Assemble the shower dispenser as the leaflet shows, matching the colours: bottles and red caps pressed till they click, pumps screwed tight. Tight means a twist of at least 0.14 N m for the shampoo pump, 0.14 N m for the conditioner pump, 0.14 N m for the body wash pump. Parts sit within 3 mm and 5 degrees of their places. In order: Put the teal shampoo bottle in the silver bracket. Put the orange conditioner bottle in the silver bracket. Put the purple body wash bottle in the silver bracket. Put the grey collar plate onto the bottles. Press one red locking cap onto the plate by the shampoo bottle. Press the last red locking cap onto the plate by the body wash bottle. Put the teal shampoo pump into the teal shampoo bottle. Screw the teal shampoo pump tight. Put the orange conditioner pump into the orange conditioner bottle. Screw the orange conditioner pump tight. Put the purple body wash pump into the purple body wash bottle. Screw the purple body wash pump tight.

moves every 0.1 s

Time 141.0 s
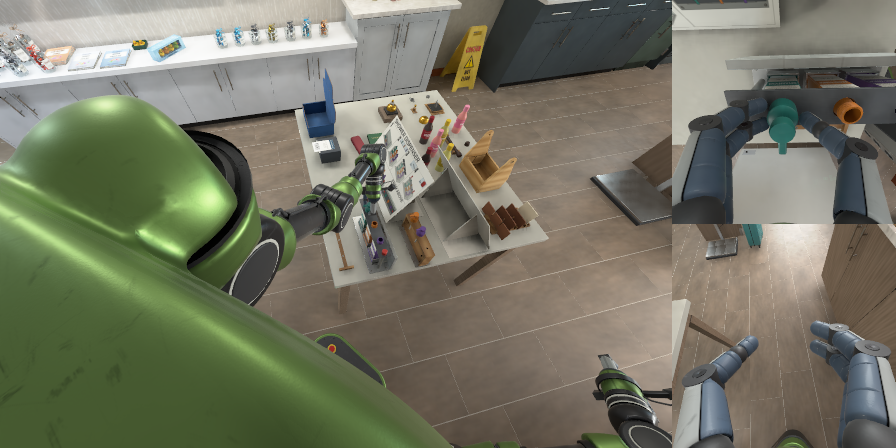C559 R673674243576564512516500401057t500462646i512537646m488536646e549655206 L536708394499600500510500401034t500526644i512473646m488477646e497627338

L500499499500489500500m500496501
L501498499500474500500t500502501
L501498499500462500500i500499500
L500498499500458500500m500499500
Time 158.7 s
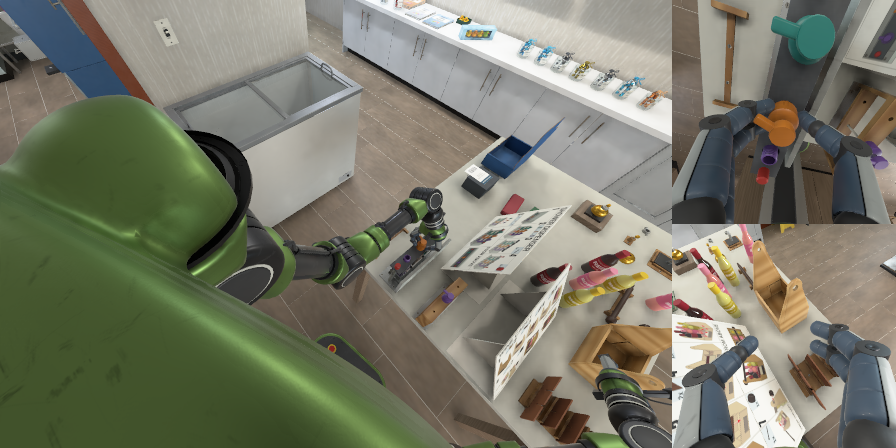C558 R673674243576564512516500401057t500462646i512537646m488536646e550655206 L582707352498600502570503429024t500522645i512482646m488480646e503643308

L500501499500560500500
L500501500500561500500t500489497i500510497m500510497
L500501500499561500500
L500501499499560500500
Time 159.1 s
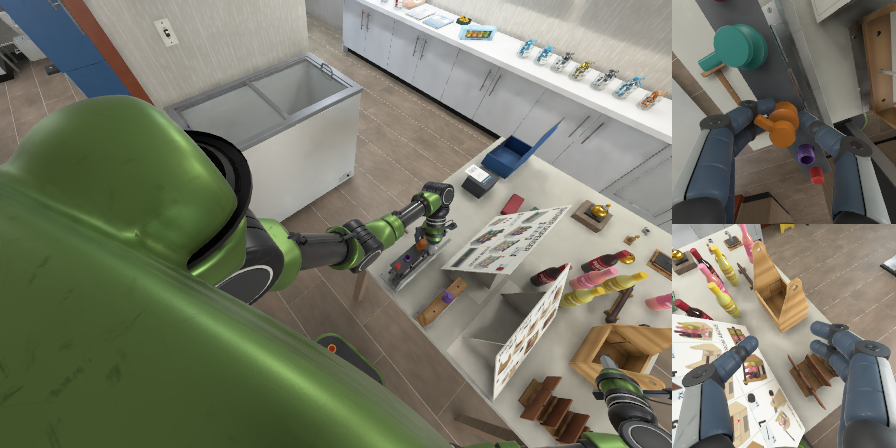C558 R673674243576564512516500401057t500462646i512537646m488536646e550655207 L582707352500600503505503400024t500522645i512483646m488480646e513634316

L500501499500560500500m500510497
L500501499500557500500
L500500499500541501500
Li500507498
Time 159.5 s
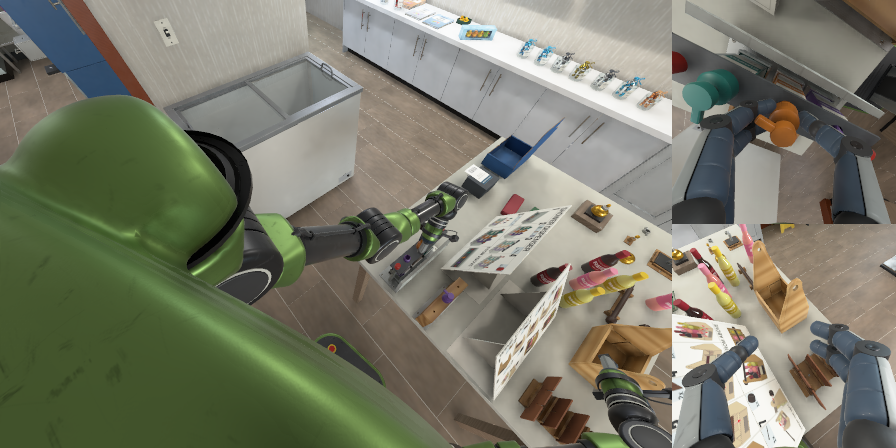C558 R673674243576564512516500401057t500462646i512537646m488536646e550655206 L582707352501600502448502415024t500522645i512483646m488480646e523626318

hold
hold
hold
L499500499499500500500t500494499i500504499m500504499
L498499499498500500500t500501500i500501500m500501500
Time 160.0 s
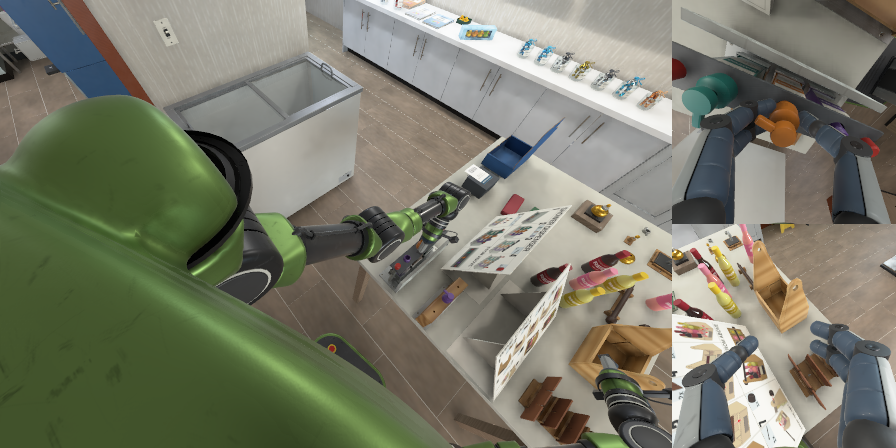C558 R673674243576564512516500401057t500462646i512537646m488536646e550655206 L582707352501600502446502416024t500523645i512483646m488480646e524625318

L497499499t500502500i500499500m500499500
L498499499499497500500t500503500i500497500m500497500
L498499498500478500500t500503500i500496500m500496500
L498499499500456500500t500507500i500489500m500492500
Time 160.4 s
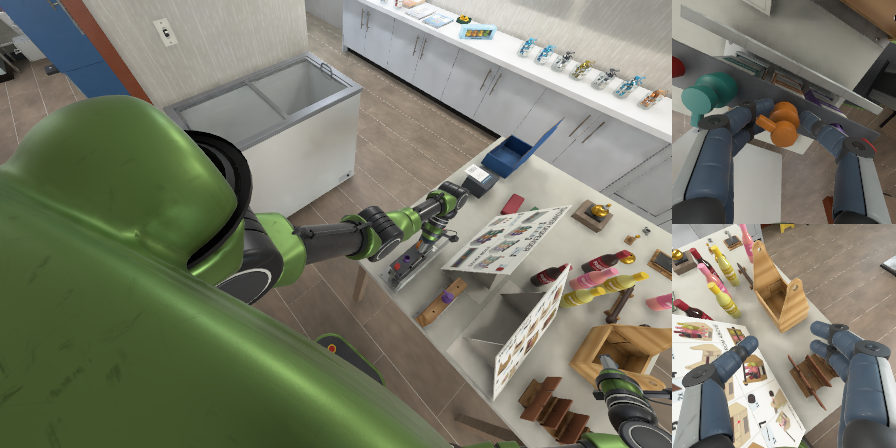C559 R672674243575564512516500401057t500462646i512537646m488536646e549655206 L582707351500600500452501412030t500526645i512480646m488477646e522625318

L497499499500439500500t500505500
L498499500499433500500
L499499499499432499500
L499499499499432499500
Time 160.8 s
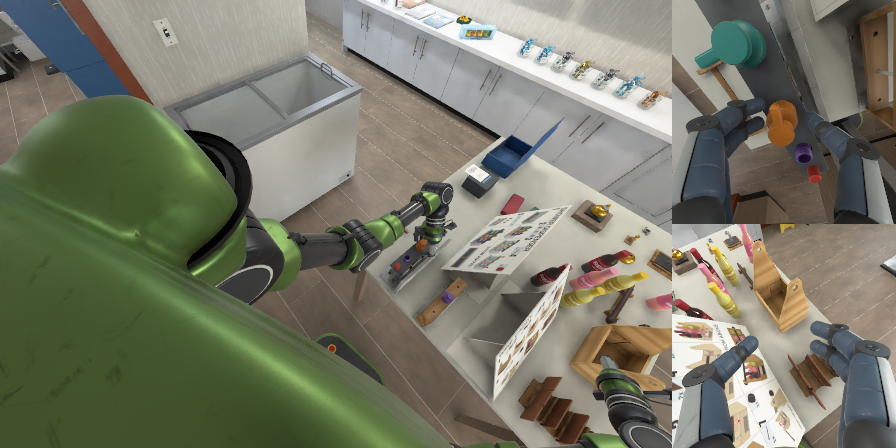C558 R673674243576564512516500401057t500462646i512537646m488536646e549655206 L582707351499600501526501403043t500531645i512471646m488471646e511636314

L499499499500432499500
L499499499500432499500
L499499500501432499500
L499499500501432499500
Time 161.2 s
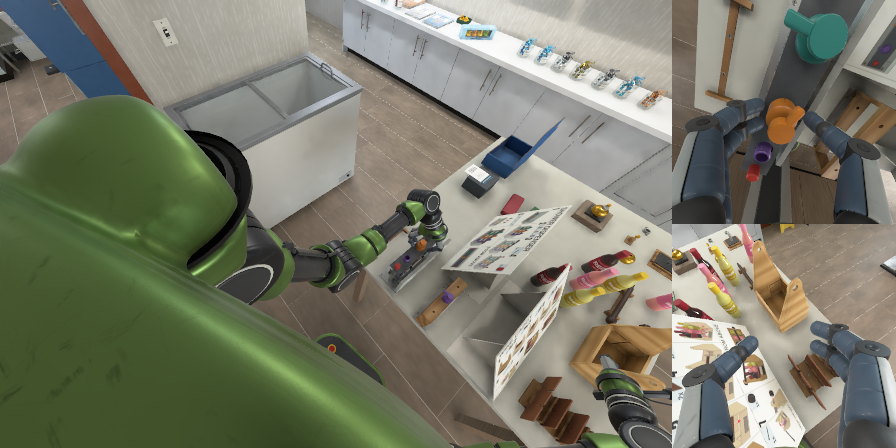C558 R673674243576564512516500401057t500462646i512537646m488536646e549655206 L582707351499600500589501454043t500531645i512470646m488470646e499645305

L500499500501433499500
L500499500501437499500t500497500i500503500m500503500
L501499501501456499500t500490500i500510500m500510500
L500499501502477499500t500493499i500505499m500505499
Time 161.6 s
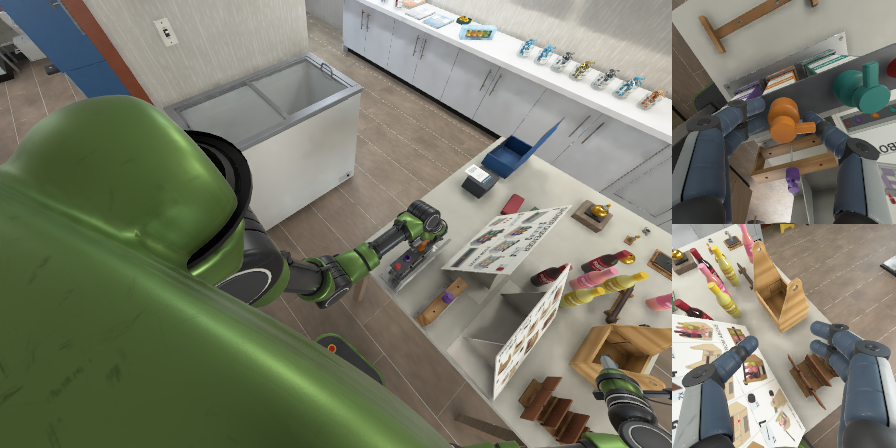C558 R673674243576564512516500401057t500462646i512537646m488536646e550655206 L582707351499600499597501526038t500528645i512473646m488473646e494649298

Lt500499500i500501500m500501500
L498500500501497500500t500498500i500502500m500501500
Lt500485495i500512497m500511497
L498500499500502500500t500472488i500522493m500522493
